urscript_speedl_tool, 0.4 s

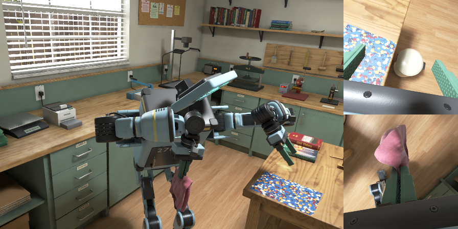R 77 542 856, -13 99 -8, -93 -14 -33, 3. L 525 492 964, 61 72 -33, -48 1 -88, 108. Base. Camera 735, 2 34 94, 100 -7 0

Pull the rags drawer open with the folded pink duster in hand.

speedl(in_tool([0.000, 0.000, 0.000, 0.00, 0.00, 0.00]), a=5) # right
rq_move(255) # right
speedl(in_tool([0.000, 0.000, 0.000, 0.00, 0.00, 0.00]), a=5) # left
rq_move(4) # left
set_base([0.004, 0.018, 0.141])
